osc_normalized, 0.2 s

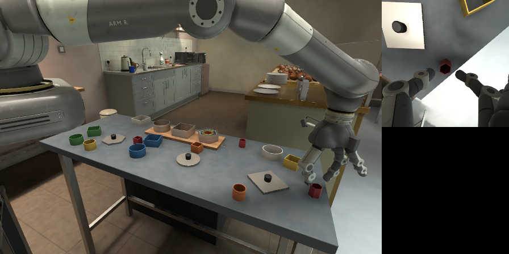R 678 -422 920, -1 1 -100, 91 -41 -1, 43, tips 0 -34 176, 30 125 157, 0 32 178, -30 125 157. Base. Camera 77 -549 1271, 59 71 -38, 77 -64 0

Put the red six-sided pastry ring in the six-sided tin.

[0.002, -0.008, -0.029, 0.000, 0.000, 0.000, 0.44, 0.000, 0.000, 0.000, 0.000, 0.000, 0.000, 0.000, 0.000, 0.000, 0.000, 0.000, 0.000, 0.000, 0.000, 0.000]
